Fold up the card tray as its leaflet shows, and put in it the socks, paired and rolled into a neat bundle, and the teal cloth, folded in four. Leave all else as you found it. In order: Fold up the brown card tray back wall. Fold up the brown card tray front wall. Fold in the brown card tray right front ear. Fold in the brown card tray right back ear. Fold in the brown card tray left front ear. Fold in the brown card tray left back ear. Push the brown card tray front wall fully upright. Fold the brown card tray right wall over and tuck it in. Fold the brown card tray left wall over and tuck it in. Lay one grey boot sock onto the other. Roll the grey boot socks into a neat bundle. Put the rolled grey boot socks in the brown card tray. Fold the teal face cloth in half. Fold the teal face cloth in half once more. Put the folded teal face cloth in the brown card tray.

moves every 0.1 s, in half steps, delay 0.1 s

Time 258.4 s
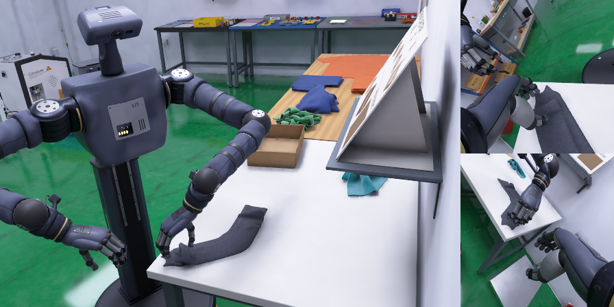C525 R409668459517598502598483512053t515513625i521580625m504580625r487581622l473583609e304606478 L448684492502600501596498528052t515486624i521419625m504419626r488419622l472418609e511623561

L500518500
L500522500499502502500
L502522501
L502522501499500502500
L502520501
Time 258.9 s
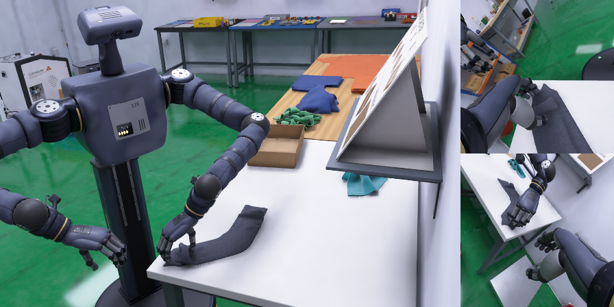C525 R409668459517598502598483512053t515513625i521580625m504580625r487581622l473583609e304606478 L448689492501600501596499527052t515486624i521419625m504419626r488419622l472418609e511625562

L500512500
hold
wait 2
L502504501t500495500i500504500m500504500r500504500l500505500
L504504501i500505500m500505500r500505500l500506500
L506502502t500495500i500505500m500505500r500505500l500506500
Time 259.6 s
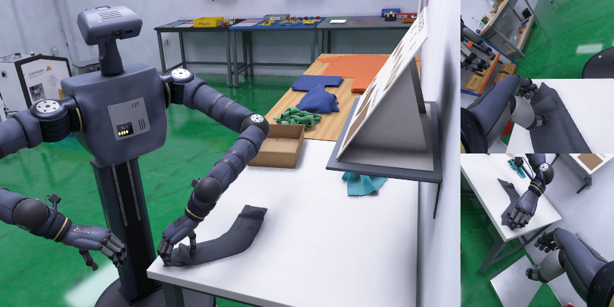C525 R408668459517598502598483512053t515513625i521580625m504580625r487581622l473583609e304606478 L448691492501600500596499527051t515486624i521420625m504421625r488420622l472419609e510627562

Lt500495500i500505500m500505500r500505500l500506500
L504504501i500505500m500505500r500505500l500506500
L504504501t500496500i500505500m500505500r500505500l500506500
L504502501t500496500i500505500m500505500r500505500l500505500
L504504501t500496500i500505500m500505500r500505500l500505500
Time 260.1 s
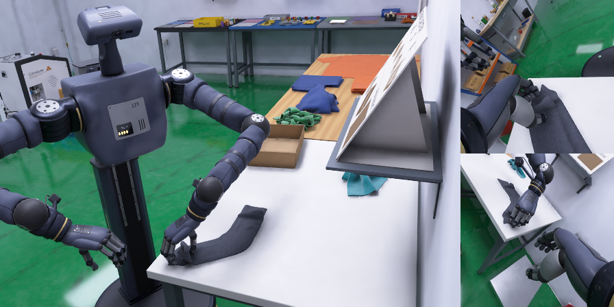C525 R408668459517598502598483512053t515513625i521580625m504580625r487581622l473583609e304606478 L449691492501600500596499527037t515481624i521429625m504429625r488429622l473429609e511626563

L504504501t500496500i500505500m500505500r500505500l500505500
L504504501t500495500i500505500m500505500r500505500l500505500
L504504501t500495500i500505500m500505500r500505500l500505500
L504504501t500495500i500505500m500505500r500505500l500505500
L503504503t500495500i500505500m500505500r500505500l500504500
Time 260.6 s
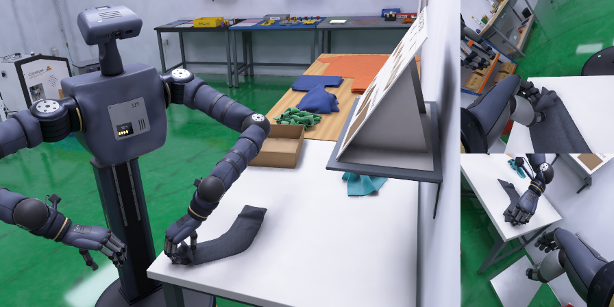C525 R408668459517598502598483512053t515513625i521580625m504580625r487581622l473583609e304606478 L450691492501600500596499527025t515477624i521436625m504437625r488436622l473437609e511626563

L503504503t500494500i500505500m500505500r500505500l500504500
L504504501t500494500i500505500m500505500r500505500l500504500
L504504501t501493500i500506500m500505500r500505500l500505500
L504504501t501493500i500506500m500505500r500505500l500505500
L504504501t500493500i500506500m500506500r500505500l500505500
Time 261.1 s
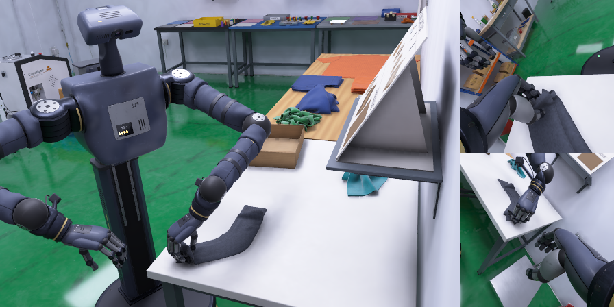C525 R408668459517598502598483512053t515513625i521580625m504580625r487581622l473583609e304606478 L452691493501600500596499527010t515470625i521445626m504445626r488445622l473445609e512626564

L504504501t500493500i500507499m500506500r500505500l500505500
L504506501t500492499i500507498m500506499r500505500l500504500
L506506502i500504499m500502499r500504500
Lt501488497i500507498m500504498
L506506502t501484495i499509496m500505497
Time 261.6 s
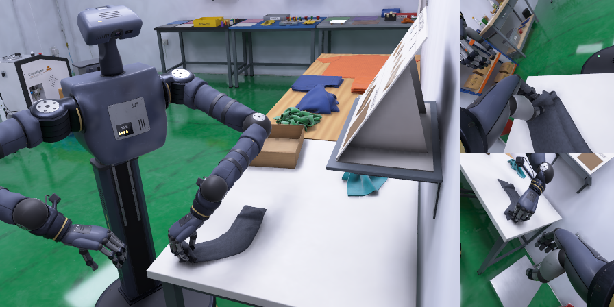C525 R408668459517598502598483512053t515513625i521580625m504580625r487581622l473583609e304606478 L452690493501600500596499527003t515466626i521448626m504449627r488452622l473451609e512626564

L506506502
hold
Li499510497
hold
hold
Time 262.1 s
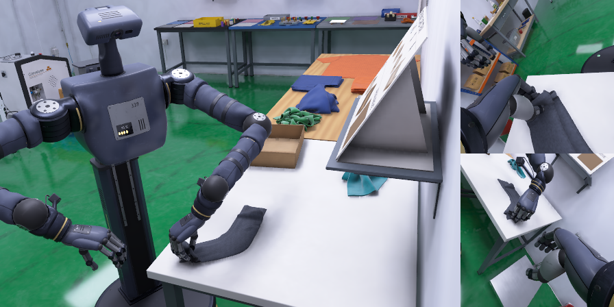C525 R408668459517598502598483512053t515513625i521580625m504580625r487581622l473583609e304606478 L453691493501600500596499527001t515465625i522449626m503449626r488453622l473451609e512626564

hold
L505502504499500504500
L508498503497500508500
L511492504497500514500
L511488504495500519500
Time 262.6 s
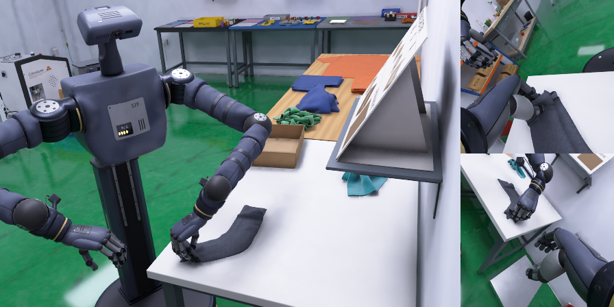C525 R408668459517598502598483512053t515513625i521580625m504580625r487581622l473583609e304606478 L453690493497600499596503527001t515465625i522449626m503449626r488453622l473451609e513627566

L511488504494500521500
L511488504495500519500
L511490504495500519500
L509492503495500519500
L511494504495500519500
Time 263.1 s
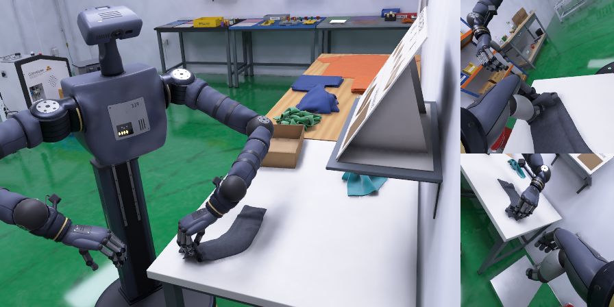C525 R409668459517598502598483512053t515513625i521580625m504580625r487581622l473583609e304606478 L456687494477597494593524526001t515465625i522449626m503449626r488453622l473451609e515633574

L514494503493500519500
L514494503493500519500
L513496505495500519500
L511498504495500519500
L512502502495500519500
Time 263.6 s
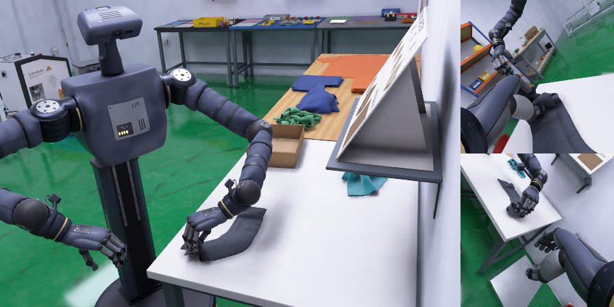C525 R409668459517598502598483512053t515513625i521580625m504580625r487581622l473583609e304606478 L459685495460591488587542525001t515465625i522449626m503449626r488453622l473451609e514639579

L513502505495500519500
L513502505495500519500
L513502505495500519500
L511502504494500521500
L513502505494500521500
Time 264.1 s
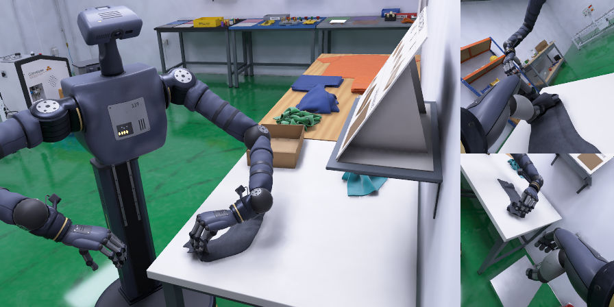C525 R409668459517598502598483512053t515513625i521580625m504580625r487581622l473583609e304606478 L461685495445582484579557522001t515465625i522449626m503449626r488453622l473451609e512643581

L513504505495500519500
L514504503495500519500
L514504503495500519500
L516506504493500519500
L515510506494500517500
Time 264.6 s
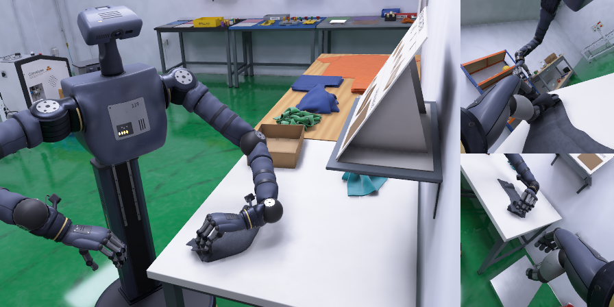C525 R408668459517598502598483512053t515513625i521580625m504580625r487581622l473583609e304606478 L465686496430568480566573518001t515465625i522449626m503449626r488453622l473451609e508649581

L511508504496500516500
L508506503498500512500
hold
L502502501
hold
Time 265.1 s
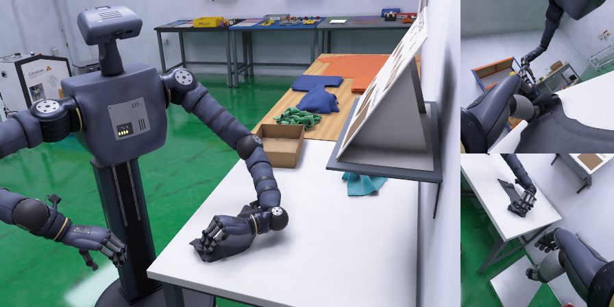C525 R408668459517598502598483512053t515513625i521580625m504580625r487581622l473583609e304606478 L467687497424562478559579517001t515465625i522449626m503449626r488453622l473451609e505651580

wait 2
Lm501505498
Lt501491497i499504498m501500498r499496500l499496501
Lt500500499i499491501m501492499r499487500l499490501
Lt500507500i499488500m501489499r500484500l499484500
Lt500509500i499485500m500488500r501490500l500488500
Li500492499m500492500r501492500l501494499
Lt500503500i500497499m500497500r500496500l501496500
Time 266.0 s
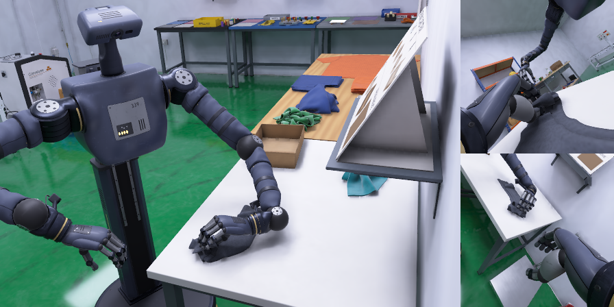C525 R409668459517598502598483512053t515513625i521580625m504580625r487581622l473583609e304606478 L467687497424562478559579517017t515469625i521437626m504438625r487438622l472437610e505651580

Li500501499
Li500501500
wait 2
Lt499500500
L508498503
L521496506501500496500
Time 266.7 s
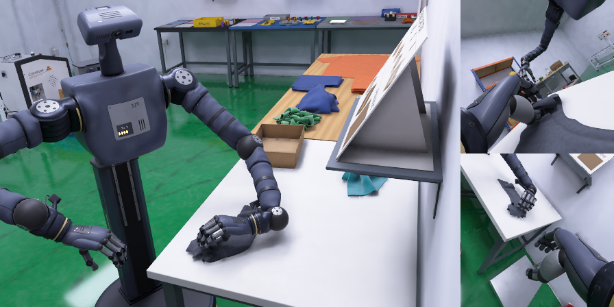C525 R408668459517598502598483512053t515513625i521580625m504580625r487581622l473583609e304606478 L467687497424562478559579517022t515472624i521435625m504435625r488434622l473433610e505651580

L533490510504500489500
L536486511504500482500
L529482508506500477500
L514482503507500475500
L504484501505500481500
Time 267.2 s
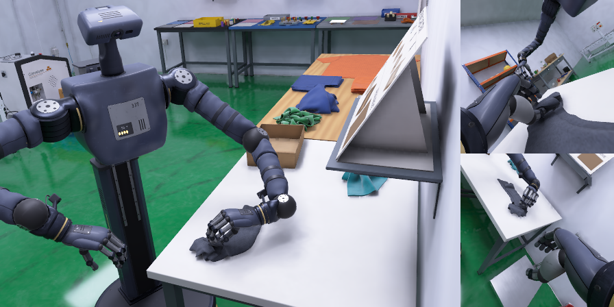C525 R409668459517598502598483512053t515513625i521580625m504580625r487581622l473583609e304606478 L475684499436575481572567520022t515472624i521435625m504435625r488434622l473433610e512644584

L499492502503500491500
hold
hold
hold
L496492499502500490500t500508500i500492500m500492500r500492500l500491500
L494484498506500479500t500517500i500483500m500484500r500485500l500487500
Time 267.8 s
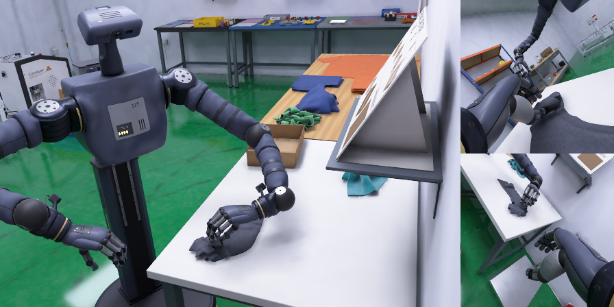C525 R409668459517598502598483512053t515513625i521580625m504580625r487581622l473583609e304606478 L475683499440578483575563522022t515472624i521434625m504435625r487434622l473432610e514642585

L492480497508500473500t501516500i500484500m500484500r500487500l500484499
L492482497508500473500r500489500
L492486497507500475500m500496500
L492490497507500475500l500498500
L490492498507500475500t500501500
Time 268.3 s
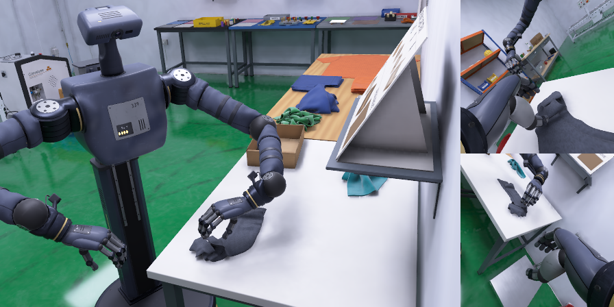C525 R408668459517598502598483512053t515513625i521580625m504580625r487581622l473583609e304606478 L474679499458590488587543525057t515489625i521417626m504417625r487417622l473415609e518635584

L488492498508500473500
L484494496508500473500
L482494496507500475500
L483496494507500475500
L483496494507500475500
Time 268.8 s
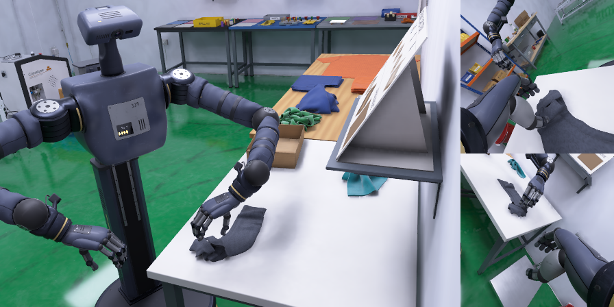C525 R408668459517598502598483512053t515513625i521580625m504580625r487581622l473583609e304606478 L471678498481598495594519527058t515490624i521417626m504417625r487416622l473414609e520627580

L481498495507500475500
L479498494507500475500
L479500494508500473500
L481502495508500473500
L481504495507500475500
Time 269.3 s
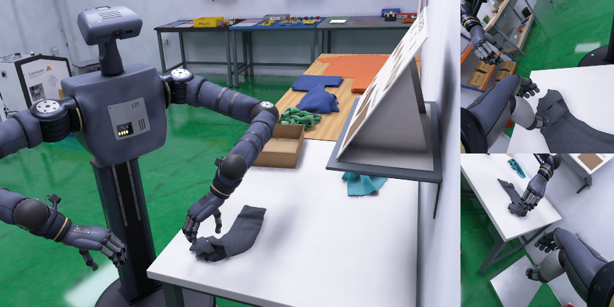C525 R409668459517598502598483512053t515513625i521580625m504580625r487581622l473583609e304606478 L467678497506600502596494527058t515490624i521417626m504417625r487416622l473414609e519619572

L482508496507500475500
L486510497506500479500
L489508496503500486500
L494504498501502492500
hold
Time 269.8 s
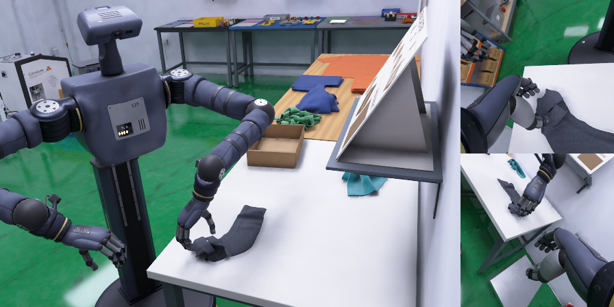C525 R408668459517598502598483512053t515513625i521580625m504580625r487581622l473583609e304606478 L464680496526596507592473527058t515490624i521417626m504417625r487416622l473414609e514614562

L499500502500500500500
hold
Lt500496500i500504500m500504500r500504500l500505500
L498502499t500494500i500507500m500507500r500507500l500507500
L496506499501500498500t500490499i500505499m500503499
L492510497502498494500t500498500i500503500m500503500r500503500
